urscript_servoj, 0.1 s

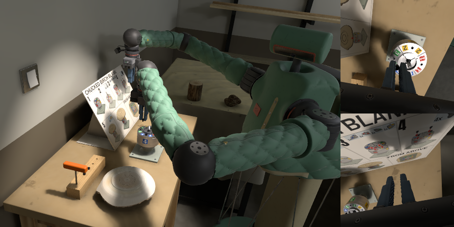R joints 108 62 -93 110 -78 99 -106, 707 -359 241, 0 0 -100, -43 -90 0, 14. L joints 90 22 -80 107 93 -100 -29, 672 -81 172, 0 0 -100, -91 42 0, 9. Torso joints 619. Camera 823 977 739, -22 -87 -45, -98 20 10
servoj([1.8768, 1.0805, -1.6231, 1.9240, -1.3668, 1.7250, -1.8422]) # right
rq_move(223) # right
servoj([1.5773, 0.3811, -1.3882, 1.8722, 1.6189, -1.7409, -0.5054]) # left
rq_move(235) # left
set_torso([0.619])

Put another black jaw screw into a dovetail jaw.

servoj([1.8720, 1.0810, -1.6257, 1.9264, -1.3715, 1.7194, -1.8414]) # right
servoj([1.5626, 0.3639, -1.3973, 1.9256, 1.6164, -1.7284, -0.4361]) # left
rq_move(255) # left
set_torso([0.623])
